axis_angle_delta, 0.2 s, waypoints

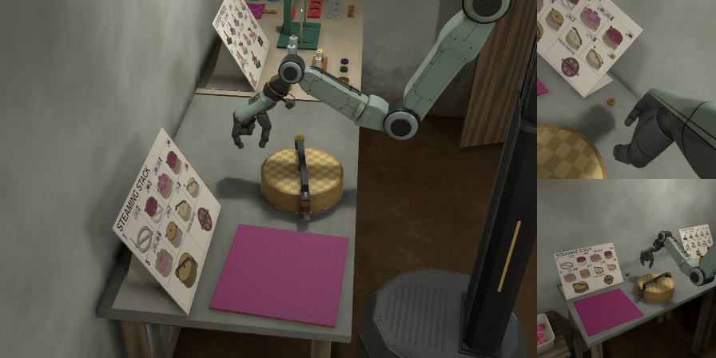R 666 84 129, -2 0 -100, 95 32 -2, 26, tips 20 25 149, 19 88 150, 8 52 89, -14 49 80. Base. Camera 175 1644 1214, 22 -77 -60, -96 -27 0

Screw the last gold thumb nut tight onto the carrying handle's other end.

position: 4.0 3.1 -1.9; rotation: 0.22 -0.82 0.53 0.8; gripper: 2.6; thumb: 0.0 0.0 0.0; index: 0.0 0.0 0.0; middle: 0.0 0.0 0.0; ring: 0.0 0.0 0.0
base: 0.0 0.0 0.0
